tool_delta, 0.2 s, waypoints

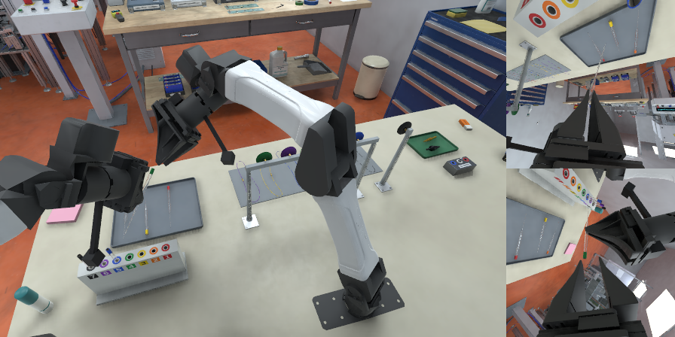R -188 397 409, -78 49 -38, -14 -73 -66, 28. L -245 455 348, 14 72 68, -94 -13 33, 6. Camera 647, 0 72 70, 100 0 0

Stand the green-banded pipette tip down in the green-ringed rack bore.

R488494502496500502500 L500500500500500500499
